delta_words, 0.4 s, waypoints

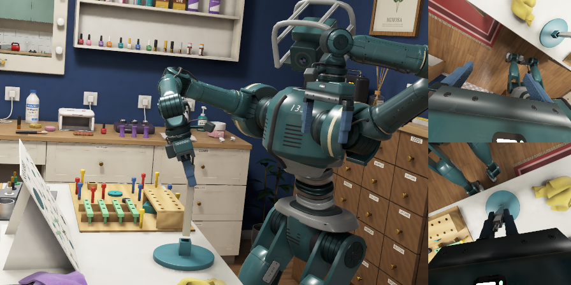R -24 377 1505, 33 94 5, 16 -1 -99, 19. L 273 185 1308, 0 100 0, -55 0 83, 110. Base. Camera 603, 2 17 98, 100 -10 0

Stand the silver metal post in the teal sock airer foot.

R left 1 down 4 away 1 tipaway 0 close 19 L right 0 B500500500
